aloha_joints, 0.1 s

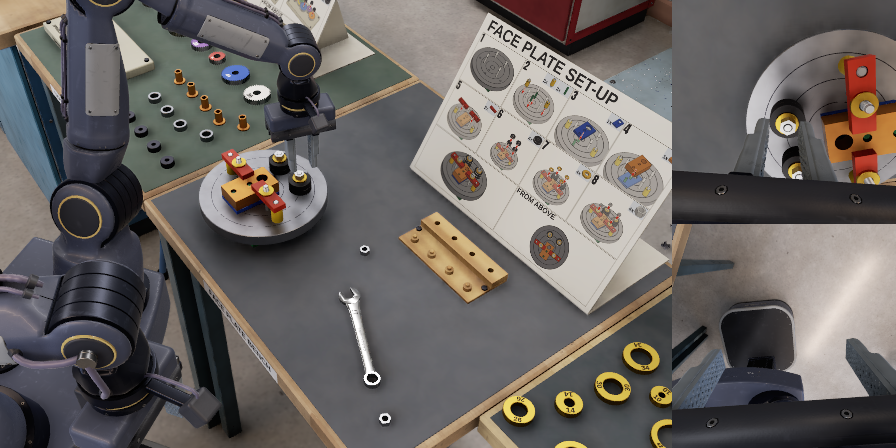R joints -5 8 16 86 -21 94 21, 398 -199 310, 0 0 -100, 0 -100 0, 110. L joints 9 1 -34 108 -17 58 -87, 287 472 126, 0 0 -100, -78 -62 -1, 26. Torso joints 508. Base. Camera 728 -518 1046, -25 66 -70, 94 35 -1
[0.149, 0.026, -0.589, 1.882, -0.289, 1.012, -1.511, 0.23, -0.089, 0.141, 0.284, 1.496, -0.365, 1.639, 0.373, 1.00, 0.508, 0.000, 0.000, 0.000]

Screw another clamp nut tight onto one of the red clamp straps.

[0.102, 0.084, -0.555, 1.835, -0.274, 1.033, -1.199, 0.26, -0.089, 0.142, 0.284, 1.495, -0.365, 1.639, 0.373, 1.00, 0.508, 0.000, 0.000, 0.000]
